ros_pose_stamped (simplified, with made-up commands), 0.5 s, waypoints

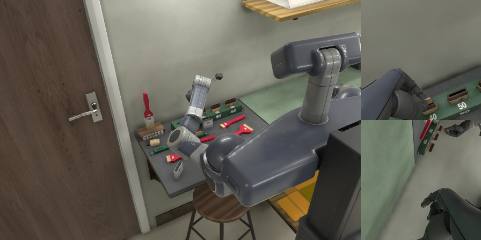R 487 -572 137, 78 -52 -35, 55 84 -1, 49, tips 15 3 124, 15 90 126, 6 44 74, -10 41 66, -21 39 60. L 711 -42 109, 6 -26 -96, -100 -7 -4, 0, tips 15 -40 124, 16 -55 125, 6 -44 66, -10 -42 58, -21 -41 53. Base. Camera -401 527 959, 74 -30 -60, -42 -90 -7
right_pose: {position: {x: 0.4874, y: -0.5723, z: 0.1369}, orientation: {x: 0.233, y: 0.789, z: -0.167, w: 0.544}}
right_gripper: {position: 0.0491}
right_thumb: {thumb_x: 0.0148, thumb_y: 0.0029, thumb_z: 0.1244}
right_index: {index_x: 0.0148, index_y: 0.0904, index_z: 0.1256}
right_middle: {middle_x: 0.0065, middle_y: 0.0435, middle_z: 0.0744}
right_ring: {ring_x: -0.0097, ring_y: 0.0405, ring_z: 0.0658}
right_little: {little_x: -0.0215, little_y: 0.0392, little_z: 0.0596}
left_pose: {position: {x: 0.7111, y: -0.0423, z: 0.1093}, orientation: {x: 0.723, y: -0.677, z: 0.112, w: 0.078}}
left_gripper: {position: 0.0000}
left_thumb: {thumb_x: 0.0148, thumb_y: -0.0403, thumb_z: 0.1242}
left_index: {index_x: 0.0162, index_y: -0.0552, index_z: 0.1254}
left_middle: {middle_x: 0.0064, middle_y: -0.0440, middle_z: 0.0657}
left_ring: {ring_x: -0.0101, ring_y: -0.0422, ring_z: 0.0580}
left_little: {little_x: -0.0213, little_y: -0.0408, little_z: 0.0527}
base: {forward: 0.0000, left: 0.0000, turn_left: 0.000}

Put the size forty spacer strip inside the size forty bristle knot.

right_pose: {position: {x: 0.4873, y: -0.5719, z: 0.1371}, orientation: {x: 0.233, y: 0.789, z: -0.167, w: 0.544}}
right_gripper: {position: 0.0493}
right_thumb: {thumb_x: 0.0143, thumb_y: 0.0030, thumb_z: 0.1244}
right_index: {index_x: 0.0149, index_y: 0.0899, index_z: 0.1256}
right_middle: {middle_x: 0.0065, middle_y: 0.0435, middle_z: 0.0745}
right_ring: {ring_x: -0.0097, ring_y: 0.0406, ring_z: 0.0650}
right_little: {little_x: -0.0213, little_y: 0.0392, little_z: 0.0597}
left_pose: {position: {x: 0.7111, y: -0.0423, z: 0.0973}, orientation: {x: 0.726, y: -0.674, z: 0.113, w: 0.077}}
left_thumb: {thumb_x: 0.0158, thumb_y: -0.0461, thumb_z: 0.1223}
left_index: {index_x: 0.0172, index_y: -0.0488, index_z: 0.1233}
left_middle: {middle_x: 0.0063, middle_y: -0.0440, middle_z: 0.0658}
left_ring: {ring_x: -0.0102, ring_y: -0.0423, ring_z: 0.0579}
left_little: {little_x: -0.0212, little_y: -0.0408, little_z: 0.0514}
